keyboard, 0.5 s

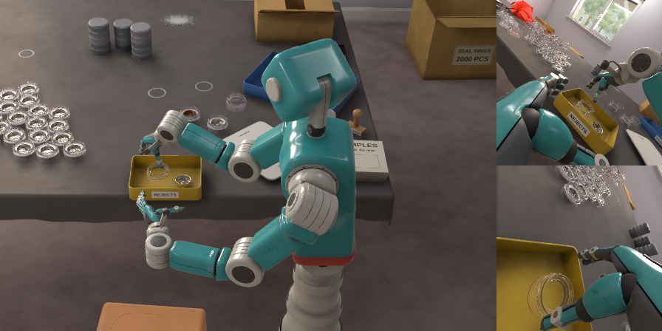R -207 1227 1544, 0 100 0, -67 0 74, 63, tips 10 -8 81, 16 69 82, 4 70 83, -6 27 44, -14 25 40. L -152 1181 1332, 49 0 87, 87 -3 -49, 63, tips 10 24 69, 14 -87 70, 3 -88 71, -8 -88 68, -20 -83 54. Camera 1311, 2 63 78, 100 -4 0

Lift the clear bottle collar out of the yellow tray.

R> d6 f2 w9 q19
